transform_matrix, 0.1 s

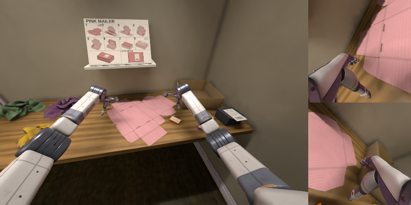R 765 -314 882, 7 -20 -98, 98 -15 10, 96, tips 15 -12 123, 21 106 124, 4 107 125, -12 107 121, -26 103 103. L 808 234 870, 3 32 -95, -98 21 4, 96, tips 15 12 123, 21 -106 124, 4 -106 125, -13 -107 122, -28 -104 102. Base. Camera 138 -15 1337, 82 -14 -55, -17 -98 0
right matrix: 0.170 0.983 0.073 0.765 0.968 -0.153 -0.197 -0.314 -0.182 0.104 -0.978 0.882; gripper: 0.096; thumb: 0.015 -0.012 0.123; index: 0.021 0.106 0.124; middle: 0.004 0.107 0.125; ring: -0.012 0.107 0.121; little: -0.026 0.103 0.103
left matrix: -0.210 -0.977 0.034 0.808 -0.926 0.210 0.315 0.234 -0.315 0.035 -0.948 0.870; gripper: 0.096; thumb: 0.015 0.012 0.123; index: 0.021 -0.106 0.124; middle: 0.004 -0.106 0.125; ring: -0.013 -0.107 0.122; little: -0.028 -0.104 0.102
base: 0.000 0.000 0.000

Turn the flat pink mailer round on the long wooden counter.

right matrix: 0.129 0.988 0.082 0.759 0.976 -0.112 -0.189 -0.337 -0.178 0.104 -0.979 0.882; index: 0.021 0.105 0.124; little: -0.030 0.106 0.101
left matrix: -0.210 -0.977 0.034 0.808 -0.925 0.209 0.316 0.234 -0.316 0.035 -0.948 0.870
